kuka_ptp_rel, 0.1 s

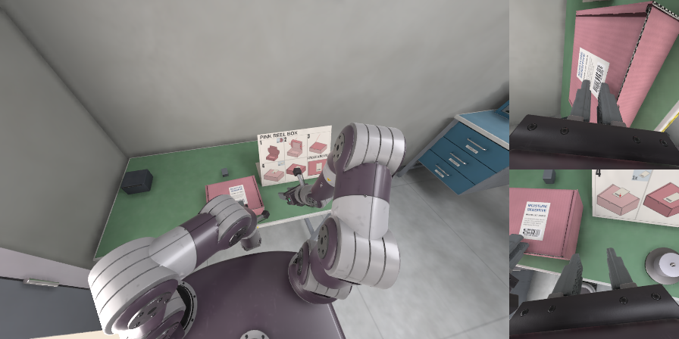R joints 25 -1 47 125 127 33 10, 382 -236 183, 59 20 -78, 33 -94 0, 40. L joints -57 19 75 80 64 -57 83, 402 -33 110, 87 5 -50, -49 -2 -87, 16. Torso joints 816. Base. Head -12 50. Camera 17 -18 827, 63 -13 -77, -21 -98 0

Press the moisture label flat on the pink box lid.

L: PTP_REL {A1 1.00, A2 -2.50, A3 -1.28, A4 2.19, A5 0.25, A6 2.53, A7 -1.84}
